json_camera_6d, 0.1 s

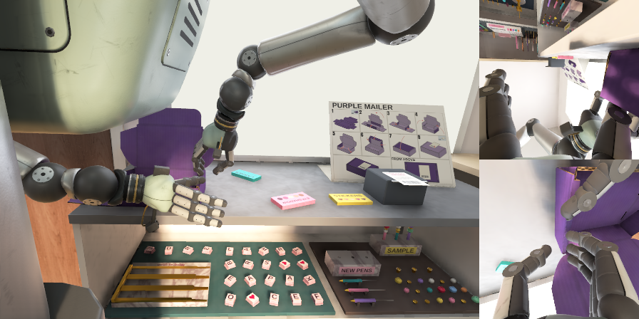R -86 23 724, -33 74 58, -94 -25 -22, 24, tips 0 -22 145, 23 20 146, 0 20 146, -23 20 147. L -69 82 592, 91 13 39, -33 -31 89, 126, tips 0 88 138, 23 -87 141, 0 -86 141, -23 -87 141. Base. Camera 1029, 4 -96 -28
{"right": {"position": [-0.086, 0.023, 0.724], "rotation": [0.017, 0.620, -0.785, -0.943, -0.251, -0.219], "gripper": 0.024, "thumb": [0.000, -0.022, 0.145], "index": [0.023, 0.020, 0.146], "middle": [0.000, 0.020, 0.146], "ring": [-0.023, 0.020, 0.147]}, "left": {"position": [-0.069, 0.082, 0.592], "rotation": [-0.239, 0.941, 0.240, -0.331, -0.311, 0.891], "gripper": 0.126, "thumb": [0.000, 0.088, 0.138], "index": [0.023, -0.087, 0.141], "middle": [0.000, -0.086, 0.141], "ring": [-0.023, -0.087, 0.141]}, "base": [0.000, 0.000, 0.000]}

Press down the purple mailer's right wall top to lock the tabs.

{"right": {"position": [-0.085, 0.033, 0.727], "rotation": [0.017, 0.618, -0.786, -0.944, -0.248, -0.216], "gripper": 0.024, "thumb": [0.000, -0.021, 0.145], "index": [0.023, 0.019, 0.147], "middle": [0.000, 0.019, 0.146], "ring": [-0.023, 0.020, 0.147]}, "left": {"position": [-0.070, 0.088, 0.591], "rotation": [-0.230, 0.953, 0.199, -0.332, -0.269, 0.904], "gripper": 0.126, "thumb": [0.000, 0.087, 0.139], "index": [0.023, -0.087, 0.141], "middle": [0.000, -0.086, 0.141], "ring": [-0.023, -0.088, 0.140]}, "base": [0.000, 0.000, 0.000]}
